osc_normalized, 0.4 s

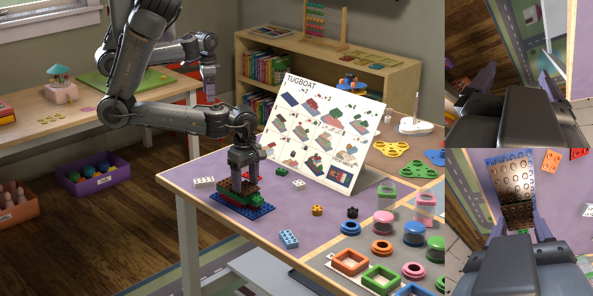R 250 -285 75, 0 0 -100, 85 52 0, 57. L 233 315 139, 0 0 -100, 0 -100 0, 94. Base. Camera -49 -1819 952, 14 89 -44, 99 -17 -3

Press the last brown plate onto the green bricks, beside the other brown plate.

[-0.003, 0.009, -0.015, -0.002, 0.003, 0.008, 0.00, 0.000, 0.000, 0.000, 0.000, 0.000, 0.000, -1.00, 0.000, 0.000, 0.000]
